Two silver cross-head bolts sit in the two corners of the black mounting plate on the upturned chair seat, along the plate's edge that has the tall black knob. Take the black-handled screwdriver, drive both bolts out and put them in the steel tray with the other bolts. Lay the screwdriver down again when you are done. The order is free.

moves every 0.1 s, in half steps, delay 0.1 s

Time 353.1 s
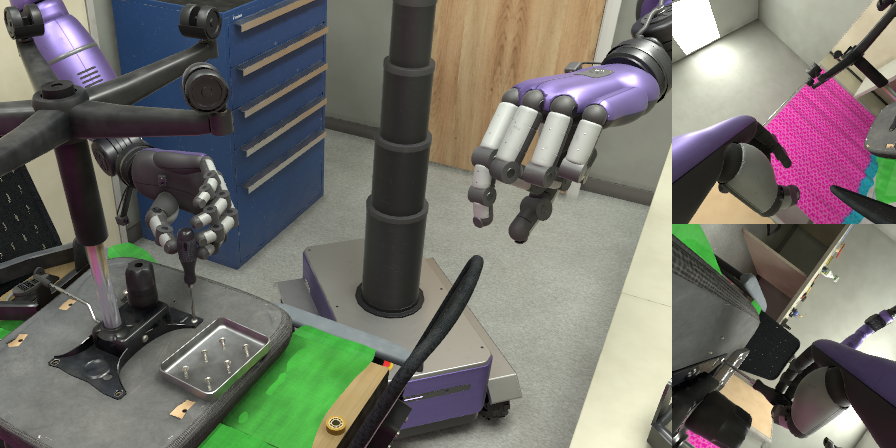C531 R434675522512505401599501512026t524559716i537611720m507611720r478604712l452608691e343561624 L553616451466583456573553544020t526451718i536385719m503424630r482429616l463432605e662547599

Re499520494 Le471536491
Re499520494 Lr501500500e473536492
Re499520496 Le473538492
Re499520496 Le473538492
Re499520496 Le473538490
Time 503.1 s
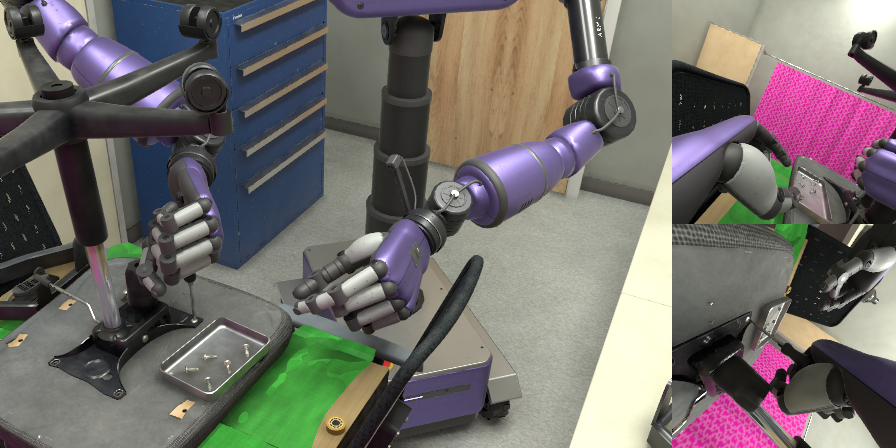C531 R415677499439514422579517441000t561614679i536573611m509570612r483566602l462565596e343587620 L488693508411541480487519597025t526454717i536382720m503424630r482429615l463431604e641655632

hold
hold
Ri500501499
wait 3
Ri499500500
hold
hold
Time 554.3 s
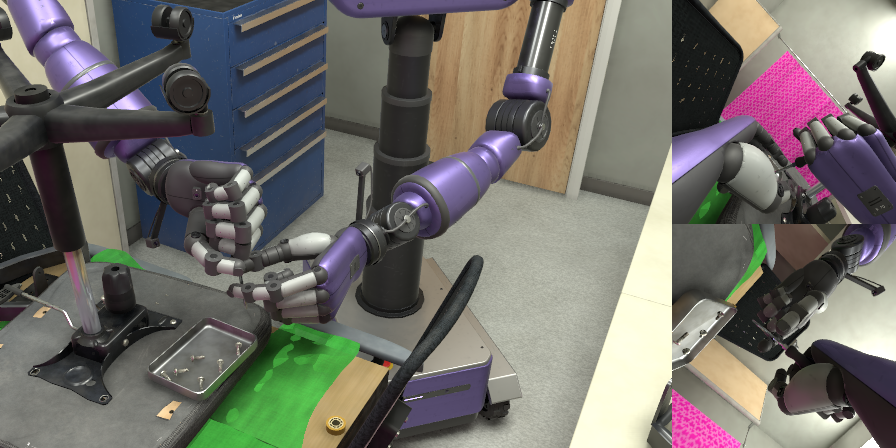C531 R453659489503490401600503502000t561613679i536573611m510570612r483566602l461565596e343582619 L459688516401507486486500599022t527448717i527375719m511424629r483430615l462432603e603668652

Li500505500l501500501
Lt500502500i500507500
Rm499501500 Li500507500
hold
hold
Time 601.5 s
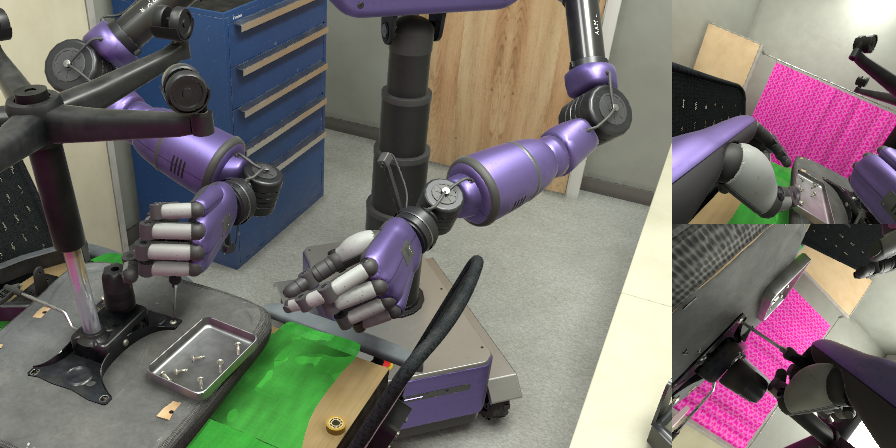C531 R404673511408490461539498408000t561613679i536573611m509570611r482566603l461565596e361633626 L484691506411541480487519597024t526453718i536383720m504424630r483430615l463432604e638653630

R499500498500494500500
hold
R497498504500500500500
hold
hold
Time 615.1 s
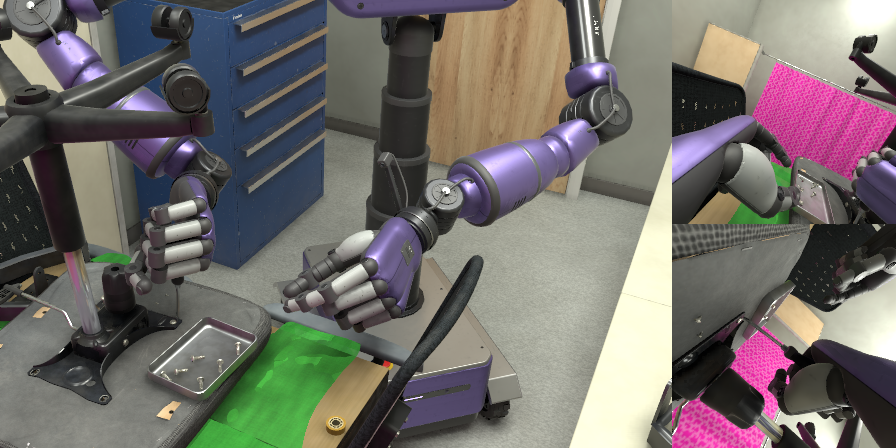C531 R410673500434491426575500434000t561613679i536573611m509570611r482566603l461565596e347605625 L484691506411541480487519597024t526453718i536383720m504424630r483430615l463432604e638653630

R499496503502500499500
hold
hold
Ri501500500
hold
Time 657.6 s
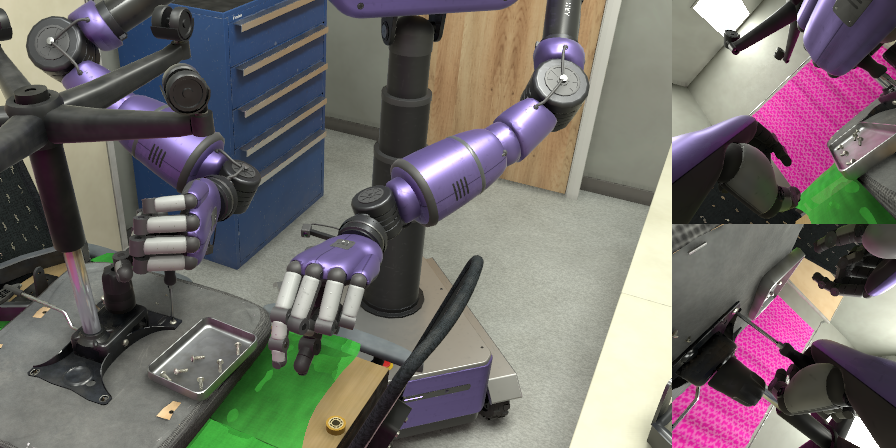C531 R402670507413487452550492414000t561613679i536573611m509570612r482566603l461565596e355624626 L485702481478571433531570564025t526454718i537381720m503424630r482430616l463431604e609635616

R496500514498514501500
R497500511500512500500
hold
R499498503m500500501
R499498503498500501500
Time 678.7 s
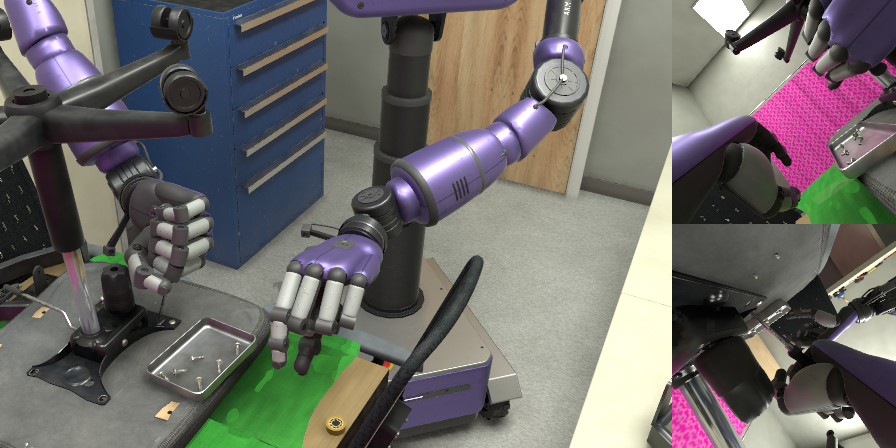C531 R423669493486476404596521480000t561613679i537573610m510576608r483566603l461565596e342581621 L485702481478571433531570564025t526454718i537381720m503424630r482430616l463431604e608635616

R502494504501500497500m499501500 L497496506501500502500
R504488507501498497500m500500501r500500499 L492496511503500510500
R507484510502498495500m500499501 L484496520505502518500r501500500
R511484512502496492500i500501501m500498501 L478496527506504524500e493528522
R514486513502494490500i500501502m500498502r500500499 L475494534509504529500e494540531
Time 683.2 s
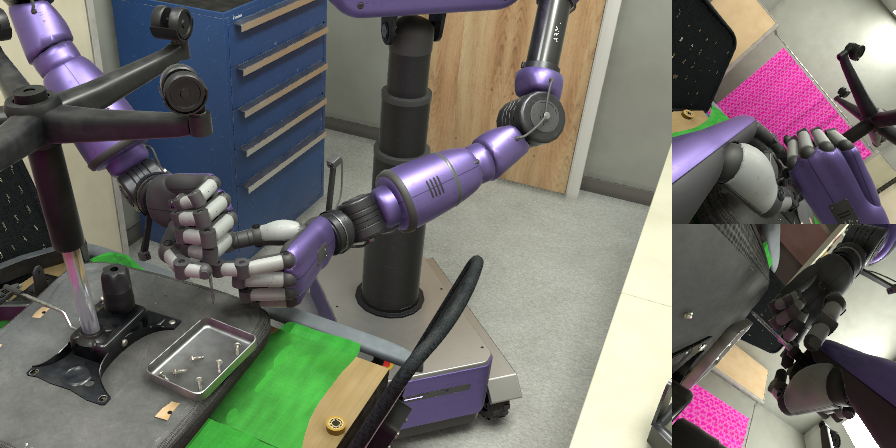C531 R435670502494486401600493495000t561613679i536573611m509570612r483566602l461565596e343585622 L444689531401503486486500599024t526453718i537381720m503424630r482430616l463431604e606660640

L499496507t500494500
L499496507t500494500e502486483
L500496509t500495500
Lt500495500
Lt500495500i499495500
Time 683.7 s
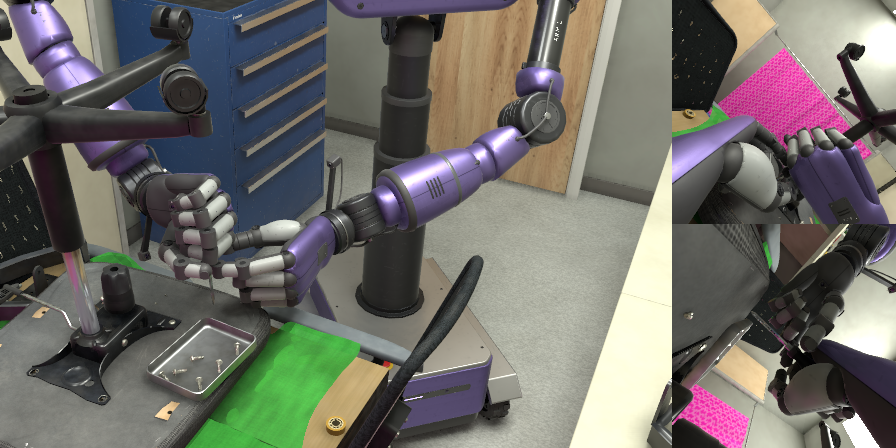C531 R436670502494486401600493495000t561613679i536573611m509570612r483566602l461565596e342585622 L444689531401503486486500599015t527443718i536379720m503424630r482430616l463431604e607661640

Lt500495500
Lt500495500i499495500
Ri500501500 Lt499495500i498495500
Lt499495500i498495500
Lt500495499i499496499
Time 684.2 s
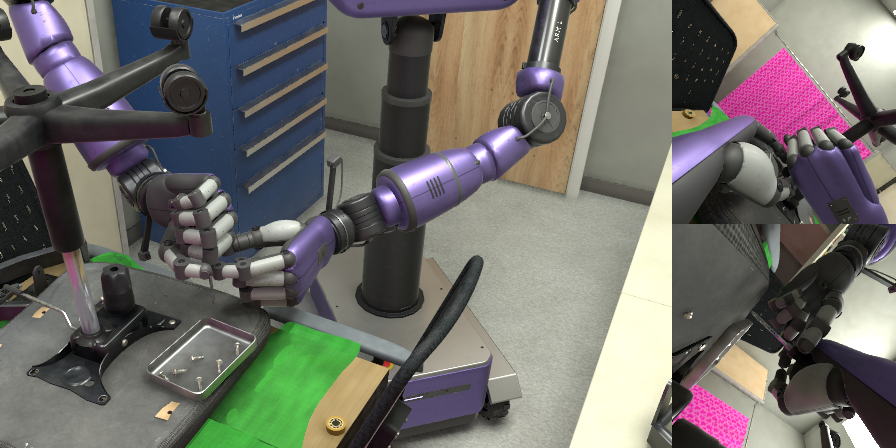C531 R435670502494486401600493495000t561613679i536574611m509570612r483566602l461565596e342585622 L444689531401503486486500599012t526436718i535370720m503424630r482430616l463431604e607660640

Lt500495499i499496499r501500500
Li499496500
Lt500498500i499496500
Ri500500501 Li499496500
Lt500499500i499497500m501500500r499500500
Lt500498500i499497500
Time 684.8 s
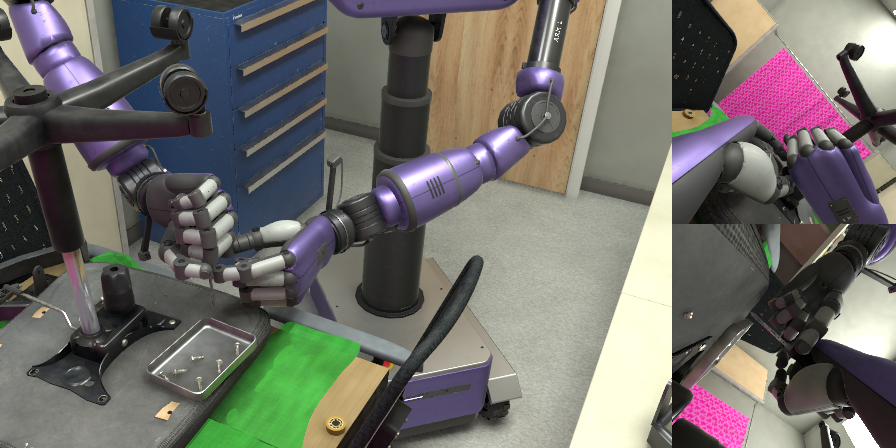C531 R435670502494486401600493495000t561613679i536574611m509570612r483566602l461565596e342585622 L444689531401503486486500599012t526431717i534362719m503424630r483430616l463431604e607660640

Ri500499500 Li499498500
Li499498500
Lt500498500
Li500498500
Lt500502500i500499500
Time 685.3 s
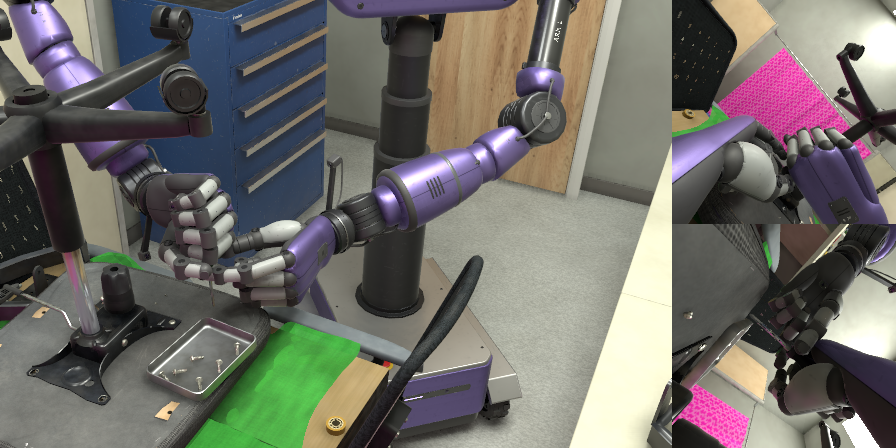C531 R435670502494486401600493495000t561613679i536573611m509570612r483566602l461565596e342585622 L444689531401503486486500599011t526429718i533359719m504424630r482430616l463431604e607660640

Lt500496498i500507500m500500498r500500497l500500498
Lt502486494i501518498m500501495r500500495l501500495
Lt503475490i502528496m500501494r500500495l501499495
Lt503477491i502524496m500501494r500500495l502499496
Lt502482493i500518497m501500494r500499495l501499496
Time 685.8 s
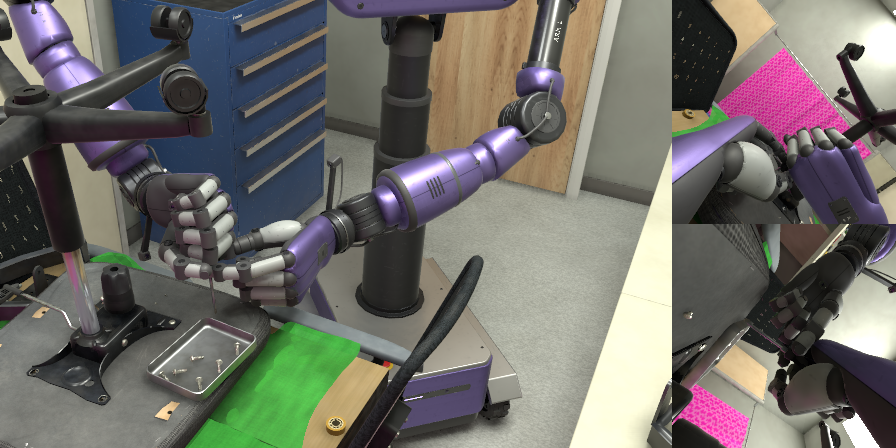C531 R435670502494486401600493495000t561613679i536573611m509570612r483566602l461565596e343585622 L444689531401503486486500599000t528418713i535373718m504425624r482430611l463431600e607660640

L500496504504500500500i498518497m503500494r500499495l501499496
L499496503512500501500t502482493i497519496m503500494r500499495l500499496
Ri500501500 L501496502514500501500t502480493i497520496m503500495r500499495l500499496e499496498
L501498502513498502500m503500495r500499495l500499496e503490489
R499498503502500499500 L503496501510498502500t505479492i499520496m502499496r500499495l500499496
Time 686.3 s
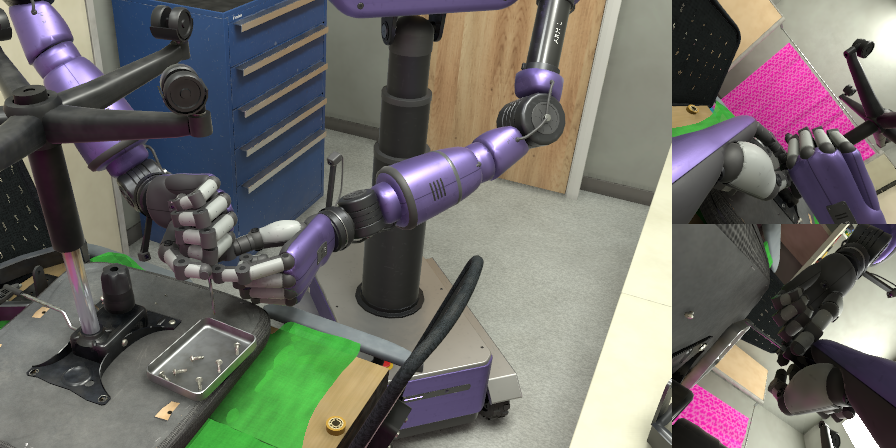C531 R435670502494485401600493495000t561613679i536573611m509570612r483566602l461565596e343586622 L444689531401503487487492599000t525418714i532374718m508425615r483429603l462429593e607661641

Lt506477491i499521496m502498496r500498497l500499497e503486480
R500496504 Li500521496m500498498
Lt507476491i500521496m501498498r499497498l500499499
Ri501500499 L503498501502500499500i501521496m500499499
Lt507476490i500521495m501499499r499497498
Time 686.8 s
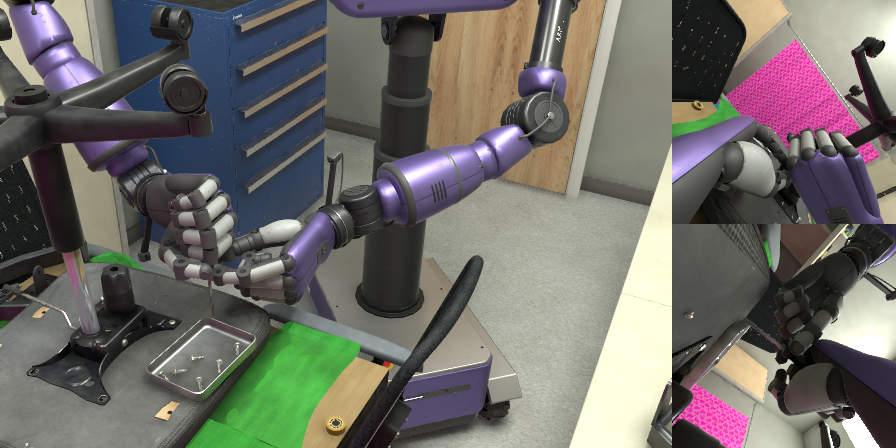C531 R435670502494485401600492495000t561613679i536574611m509570612r483566602l461565596e343586622 L444689531401503486486489598000t524418715i530374719m510422610r483426599l461427589e608660639

hold
hold
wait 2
Ri499500499
hold
hold
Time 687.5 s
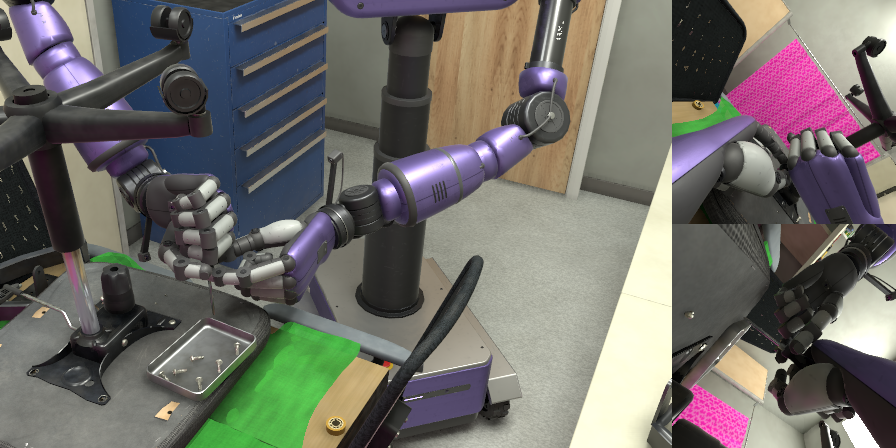C531 R435670502494485401600492495000t561613679i536573611m509570612r483566602l461565596e343586622 L444689531401503487486488598000t524418715i530374719m511421610r482424598l461427589e608660639

Rt499499502i500497505r500500501
Rt498484516i499485533m500497516r500497506l501500501
Rt494449537i501513585m499514564r500494537l502493521
Rt477401538i503576604m498563597r495539596l500506566
R499498503500500500500t468398519i508616575m505600585r492592602l493562591 L499494503
Rt478430502i502583523m503588542r495608566l480615560
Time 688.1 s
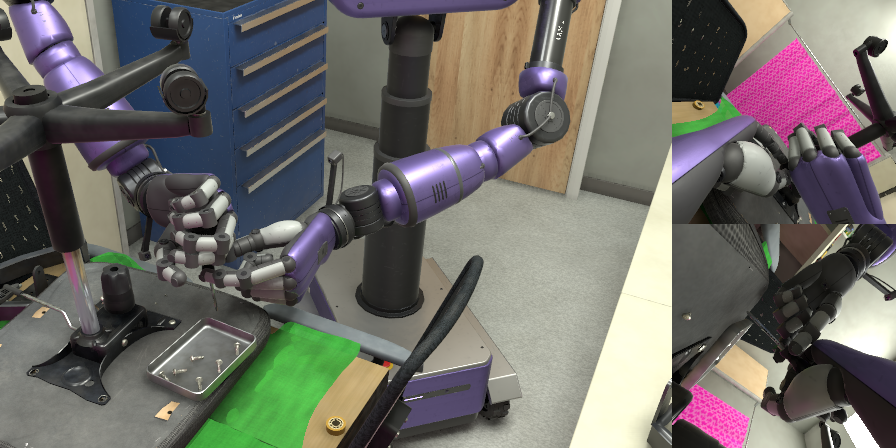C531 R435670502493486401600492494044t547538722i538612717m512603699r481576677l470564644e343585622 L444690531401503486486488598000t526418715i529374719m511421610r482424598l461427589e608660639

Rt486466494i497544495m496553507r500572516l492597520 Lt503476490m501500500
Rt493485496i496516496m496524499l501552491
Rr501519497l502515493
Rm499506499 Lr500499499
Rl501509495 Lr501499499l500500501
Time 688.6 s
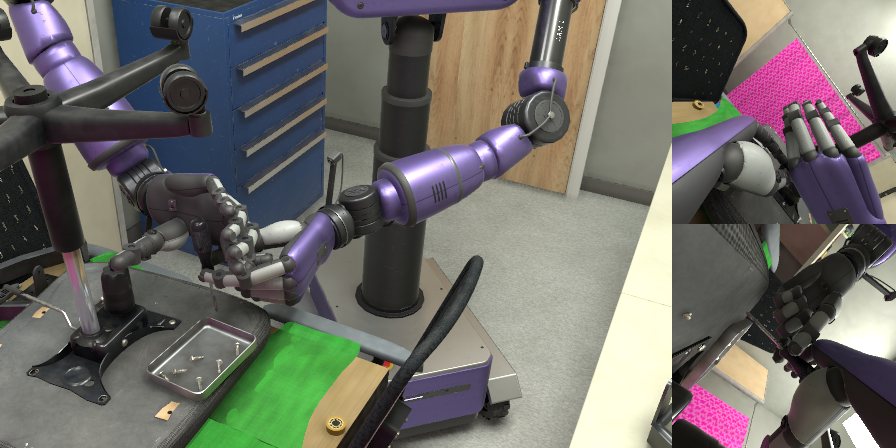C531 R435670502493486401600492494168t526481716i537681719m507682720r478678714l450674684e342585622 L444690531401503486486488598000t526417715i529373719m511421610r482424598l461427589e608660639

Rl500505497 Lt503477490i502523495l501500500
hold
Lt502477490r499501500
hold
hold
hold
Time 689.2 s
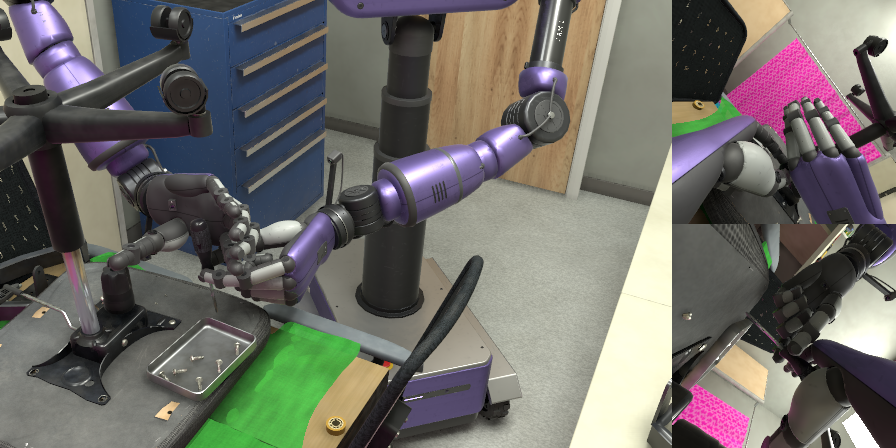C531 R435670502493486401600492494168t526481716i537680719m507683719r478683713l452677682e342585622 L444690531401503486486488598000t525417715i529373719m512421610r482425597l461427589e608660639

hold
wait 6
Lt501477490
hold
hold
hold
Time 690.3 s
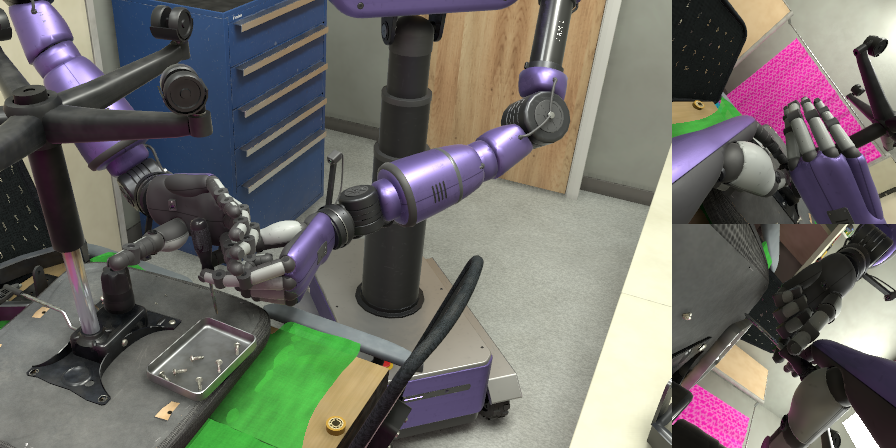C531 R435670502493486401600492494168t526481716i537680719m507683719r478683713l452677682e342585622 L444690531401503486486488598000t523417715i529373719m512421610r482425597l461427589e608660639

hold
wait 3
Rt500506501i500499500m500498500l500499501
R501498506t500514501i500492500m500490500r500491500l500491504
R501500511502500499500t500517501i500490500m500487500r500489500l500490505
R504500516504500500500t500514500i500492499m500487500r500489500l500495503
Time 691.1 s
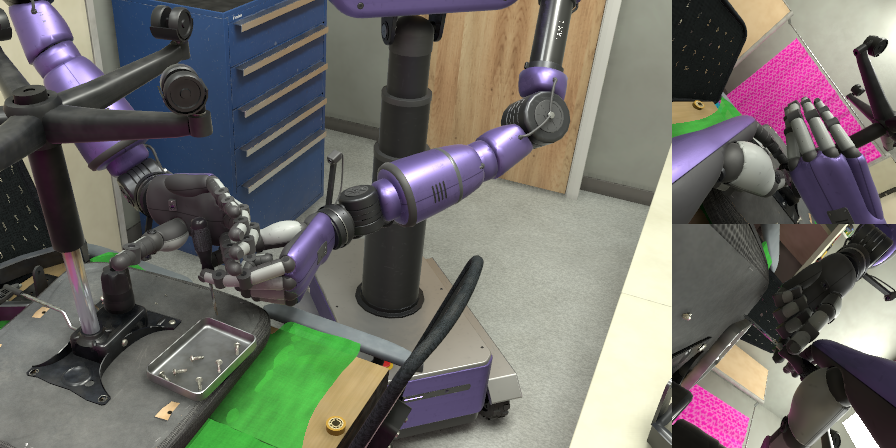C531 R436671503493486401600492494158t526491717i537673721m507677719r478678713l452671685e342585622 L444690531401503486486488598000t523417715i529373719m512421610r482425597l461427589e608660639

R505498522504500500500t500513500i500491499m500487500r500489500l500496502
R505498527507500501500t500514500i500489500m500487500r500489500l500491504
R507500530512500501500t500516500i500488500m500487500r500489500l500489504
R508498532513500500500t500514500i500488500m500488500r500489500l500490503
R510498536514500501500t500511500i500488500m500488500r500489500l500489501
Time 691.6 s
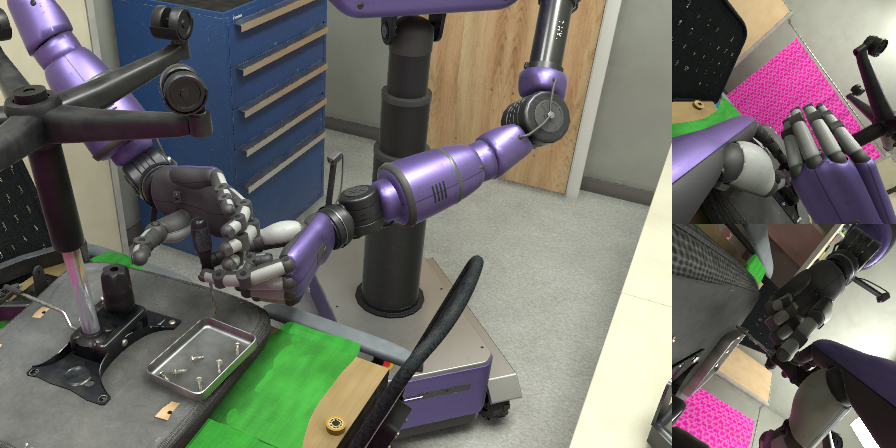C531 R437671508493494400600493493115t526515717i537656719m507656719r478660713l452658690e342578622 L444690531401503486486488598000t523417715i529373719m512421610r482425597l461427589e608660639

R509498538514498501500t500509500i500488500m500488500r500489500l500487500
R508498536516498500500t500509500i500488500m500488500r500488500l500489500
R509498534518498500500t500508500i500488500m500488500r500488500l500488500
R508498532518498500500t500508500i500488500m500488500r500488500l500488500
R507498530516500500500t500508500i500488500m500489500r500488500l500488500
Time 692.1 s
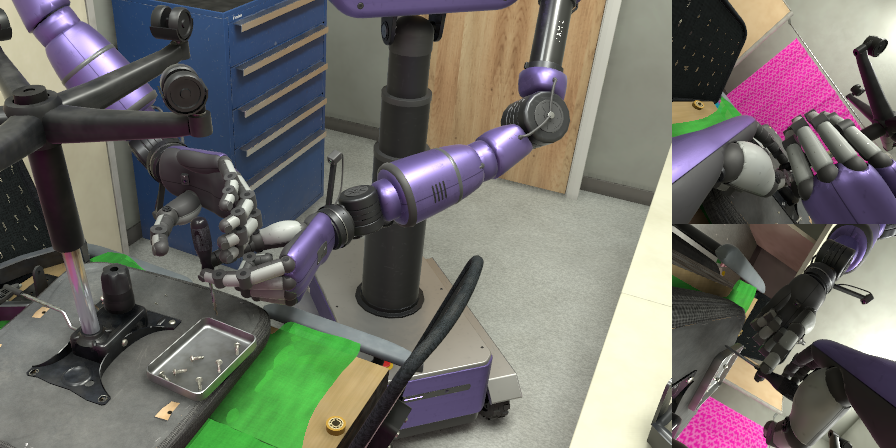C531 R440672517493511401600495492081t526529717i536637719m507637719r478641713l452638691e341565620 L444689531401503486486488598000t523417715i529373719m512421610r482425597l461427589e608660639

R506498528513500500500t500508500i500488500m500489500r500488500l500489500
R507496526513498500500t500508500i500495500m500490500r500488500l500495500
R506498524513498500500t500507500i500495500m500496500r500494500l500497500
R504498520512498501500t500502500i500497500m500497500r500494500
R504498516509500500500t500502500
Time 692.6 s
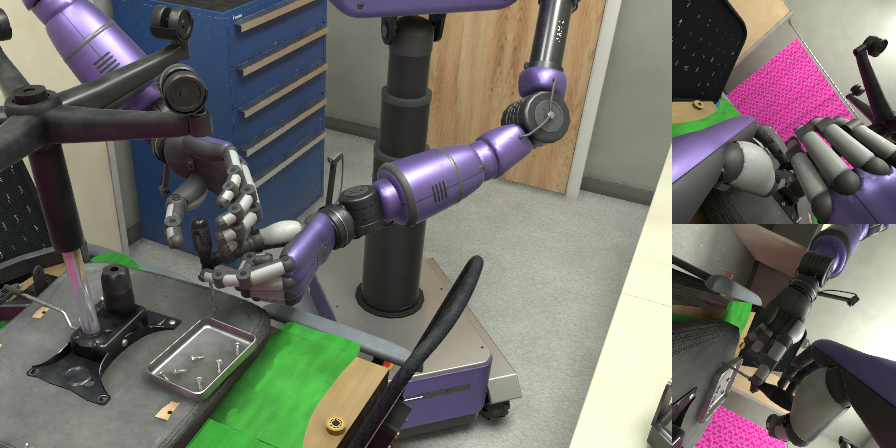C531 R441673524492524403600497491056t526541717i536623719m507623719r479625713l451626691e342555619 L444689531401503486486488598000t523417715i529373719m512421610r482425597l461427589e608660639

R501498511506500499500
R500498509t501509499i500495499m500497500
Rt500502500i500498500m499500500
Rt501507499i500496500m500498500
Rt499496501i500502501m500501501
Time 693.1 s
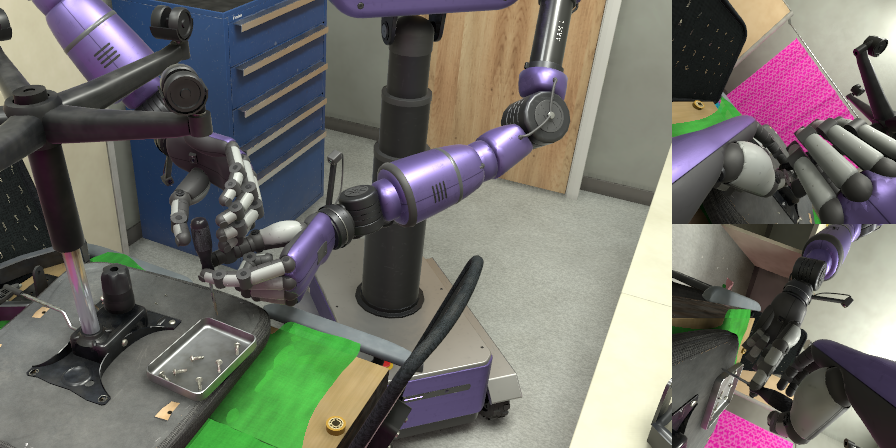C531 R442673526493528404600497491048t527546717i536619719m507620719r479622713l451626691e342553619 L444690531401503486486488598000t523417715i529373719m512421610r482425597l461427589e608660639

Rm500501500
hold
Rt500499500
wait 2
Lt502477490
hold
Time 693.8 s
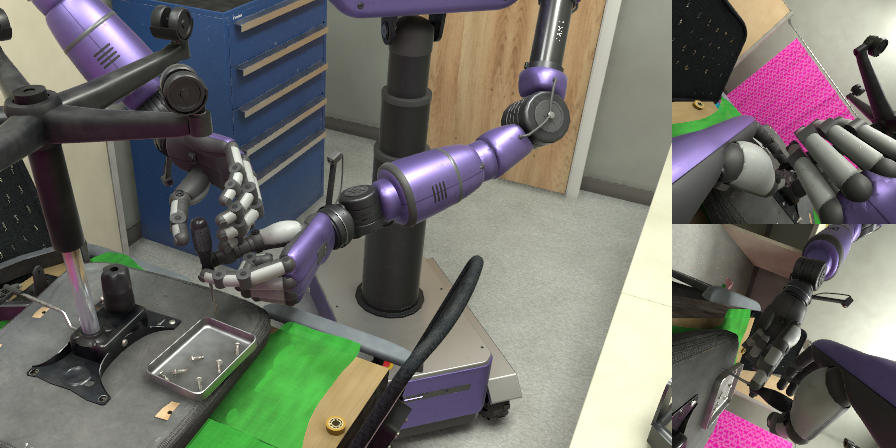C531 R442673526493528404600497491051t526543718i536620720m507621719r479622713l451626691e342553619 L444690531401503486486488598000t523417715i529373719m512421610r482425597l461427589e608660639

hold
Rt500505500i500493499m500496500r500494500l500495500
hold
Rt500505500i500494500m500496500r500494500l501495500
Rt500504500i500496500m500496500r500494500l501495500
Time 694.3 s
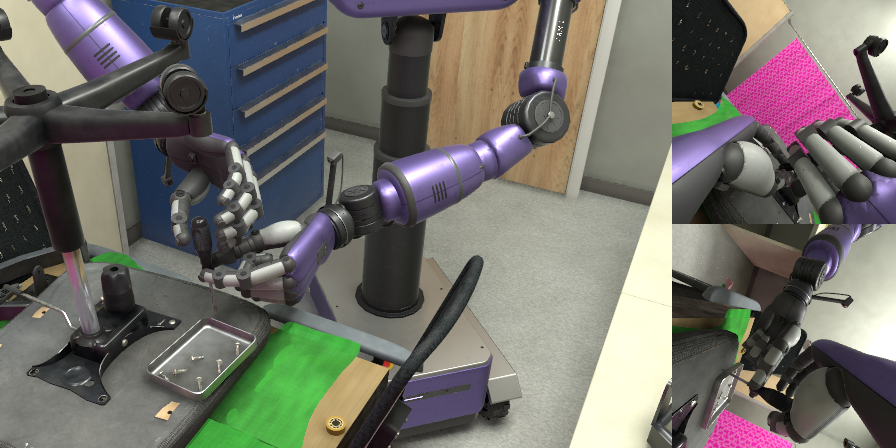C531 R442673526493528404600497491042t526547718i536614719m507618719r479616713l451622691e342553619 L444690531401503486486488598000t521417715i529373719m512421610r482425597l461427589e608660639

Rt500504500i500496500m500496500r500494500l500495500
Rt500504500i500495500m500496500r500494500l500495500
Rt500505500i500496500m500496500r500494500l500495500
Rt500499500i500496500m500496500r500494500l500495500
Ri500495500m500496500r500494500l500495500
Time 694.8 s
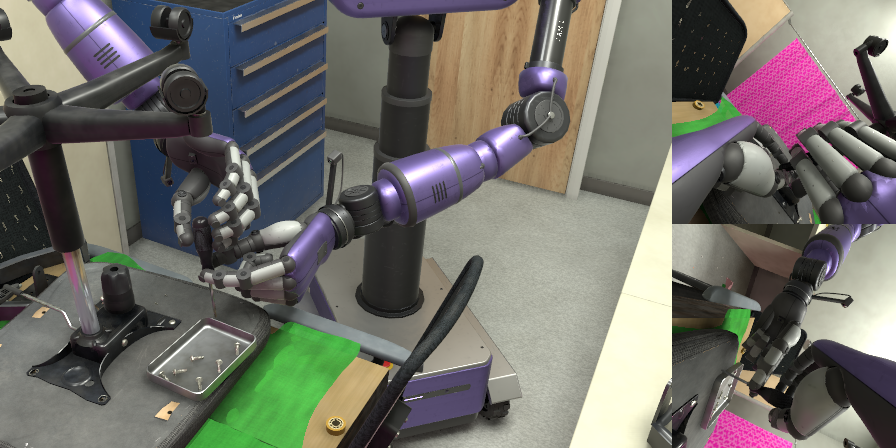C531 R442673526493528404600497491031t526552718i536608719m507612719r479607713l452614691e342553619 L444690531401503486486488598000t521417715i529373719m512421610r482425597l461427589e608660639

Ri500495500m500496500r500494500l500495500
Ri500495500m500496500r500494500l500495500
Ri500495500m500496500r500494500l500495500
Ri500495500m500495500r500494500l500495500
Ri501500500m500495500r500494500l500494500
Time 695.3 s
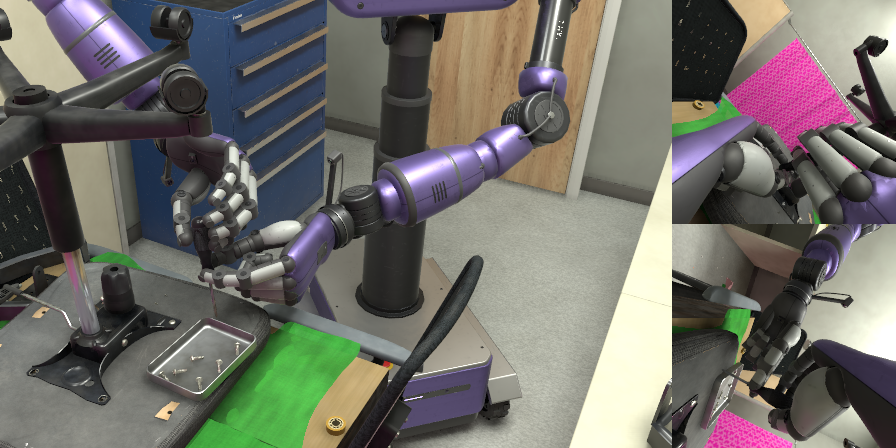C531 R442673526493528404600497491028t526549718i536601720m507605719r479598713l451606691e342553619 L444690531401503486486488598000t521417715i529373719m512421610r482425597l461427589e608660639

Rm500495500l500494500 Lt505477490
Ri500501499m500495500l501494500
Rm500495500l501494500
Rm500495500
Rm500495500l500498500
